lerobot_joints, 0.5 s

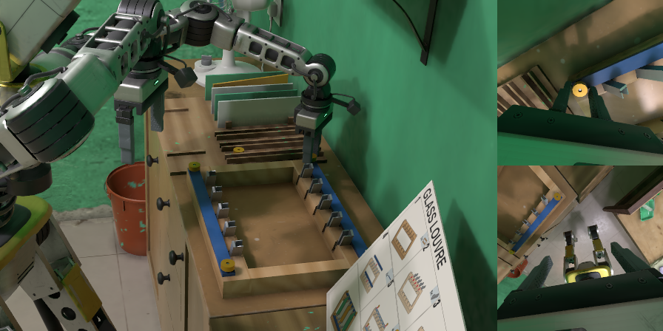R joints 125 21 -83 111 128 -95 94, 278 -24 326, 0 0 -100, 0 -100 0, 110. L joints 100 66 -116 71 -80 76 -6, 469 489 70, 0 0 -100, -16 -99 0, 33. Torso joints 377. Base. Camera 742 -1078 941, -22 84 -50, 96 29 5
{"right_j1.pos": 125.0, "right_j2.pos": 21.0, "right_j3.pos": -82.9, "right_j4.pos": 111.1, "right_j5.pos": 127.7, "right_j6.pos": -95.3, "right_j7.pos": 94.0, "right_grip.pos": 100, "left_j1.pos": 99.9, "left_j2.pos": 65.8, "left_j3.pos": -115.5, "left_j4.pos": 71.2, "left_j5.pos": -80.4, "left_j6.pos": 75.8, "left_j7.pos": -6.0, "left_grip.pos": 30, "t1.pos": 376.8, "forward.pos": 0.0, "left.pos": 0.0, "turn_left.pos": 0.0}

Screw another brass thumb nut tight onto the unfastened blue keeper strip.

{"right_j1.pos": 125.0, "right_j2.pos": 21.0, "right_j3.pos": -82.9, "right_j4.pos": 111.0, "right_j5.pos": 127.7, "right_j6.pos": -95.3, "right_j7.pos": 94.0, "right_grip.pos": 100, "left_j1.pos": 98.5, "left_j2.pos": 65.8, "left_j3.pos": -113.6, "left_j4.pos": 70.9, "left_j5.pos": -81.2, "left_j6.pos": 76.3, "left_j7.pos": -67.7, "left_grip.pos": 0, "t1.pos": 376.8, "forward.pos": -0.1, "left.pos": 0.0, "turn_left.pos": 0.0}
